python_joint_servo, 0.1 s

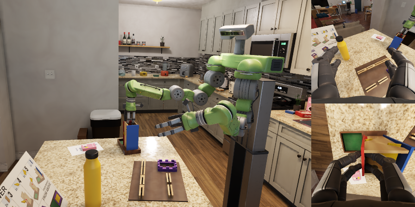R joints 1 36 52 16 43 -126 -57, 673 -209 1104, 7 -3 -100, -18 98 -4, 5, tips 19 -10 146, 18 11 146, -18 11 146, -18 -11 146. L joints 48 -1 81 42 110 -121 72, 568 393 1288, 74 -55 -38, -60 -80 0, 120, tips 19 68 147, 18 -68 147, -18 -68 147, -18 68 147. Torso joints 831. Base. Camera 811 1318 1620, -20 -95 -24, -98 20 4
right.servo_j([0.009, 0.636, 0.914, 0.277, 0.746, -2.193, -0.998])
right.gripper.move(0.005)
right.move_thumb(0.019, -0.010, 0.146)
right.move_index(0.018, 0.011, 0.146)
right.move_middle(-0.018, 0.011, 0.146)
right.move_ring(-0.018, -0.011, 0.146)
left.servo_j([0.842, -0.015, 1.414, 0.727, 1.915, -2.107, 1.262])
left.gripper.move(0.120)
left.move_thumb(0.019, 0.068, 0.147)
left.move_index(0.018, -0.068, 0.147)
left.move_middle(-0.018, -0.068, 0.147)
left.move_ring(-0.018, 0.068, 0.147)
torso.move(0.831)
base.move(0.000, 0.000, 0.000)

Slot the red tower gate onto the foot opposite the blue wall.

right.servo_j([0.009, 0.632, 0.919, 0.279, 0.747, -2.195, -0.997])
right.gripper.move(0.021)
right.move_thumb(0.019, -0.019, 0.146)
right.move_index(0.018, 0.020, 0.147)
right.move_middle(-0.018, 0.019, 0.146)
right.move_ring(-0.018, -0.019, 0.146)
left.servo_j([0.844, -0.017, 1.416, 0.728, 1.917, -2.108, 1.263])
